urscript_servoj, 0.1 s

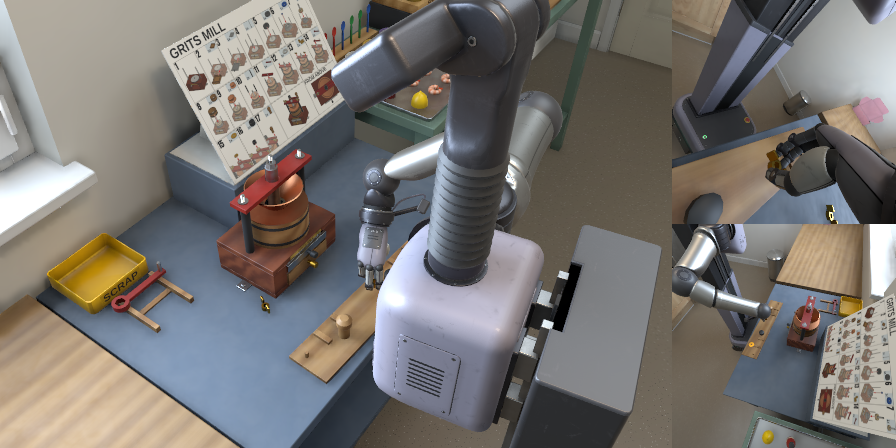R joints 89 98 54 111 -62 -61 -108, 257 -304 827, 0 -1 -100, -23 97 -1, 8, tips 13 29 104, 20 49 105, 5 49 105, -8 36 47. Torso joints 817. Base. Camera -55 506 1795, 32 -65 -69, -90 -44 -1
servoj([1.5592, 1.7024, 0.9451, 1.9354, -1.0816, -1.0622, -1.8916])
rq_move(230)
set_thumb([0.013, 0.029, 0.104])
set_index([0.020, 0.049, 0.105])
set_middle([0.005, 0.049, 0.105])
set_ring([-0.008, 0.036, 0.047])
set_torso([0.817])
set_base([0.000, 0.000, 0.0000])

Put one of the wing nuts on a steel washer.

servoj([1.5701, 1.7388, 1.0729, 1.8770, -1.0054, -1.0876, -1.7100])
rq_move(255)
set_thumb([0.014, 0.039, 0.101])
set_index([0.019, 0.045, 0.103])
set_middle([0.005, 0.043, 0.103])
